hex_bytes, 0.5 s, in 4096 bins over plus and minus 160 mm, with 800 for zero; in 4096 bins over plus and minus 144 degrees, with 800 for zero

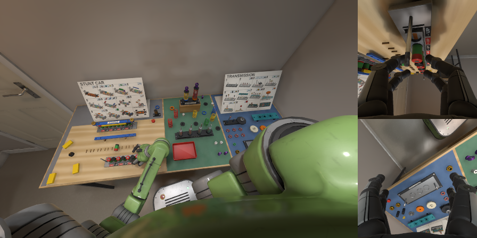R 517 610 171, 0 100 0, -90 0 44, 126, tips 18 -74 147, 18 74 147, -18 74 147, -18 -74 147. L -256 710 203, -69 72 6, -8 1 -100, 30, tips 19 23 147, 18 -23 147, -18 -22 147, -18 22 146. Base. Camera 788, 0 84 55, 100 0 0

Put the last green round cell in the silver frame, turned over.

80080080080080080000080080080080080080080080080080080080063175380C86F861888C3A800800800800800800800800800800800800800800800
